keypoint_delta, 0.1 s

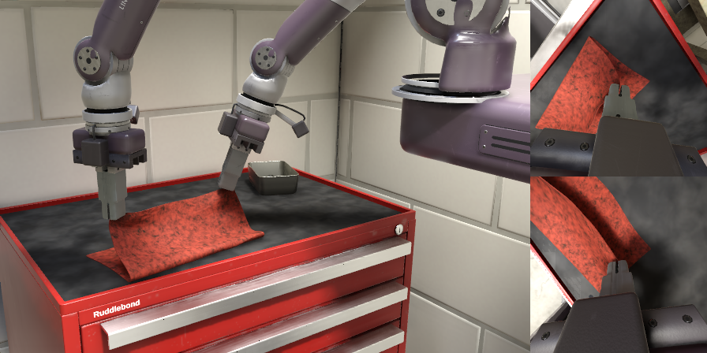R -64 285 983, -35 94 -5, -22 -3 98, 2. L -226 287 834, 0 100 0, -94 0 33, 2. Camera 378, 0 27 96, 100 -1 0

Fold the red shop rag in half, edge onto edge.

R491518512493496497495497507 L488517513493500498504500501
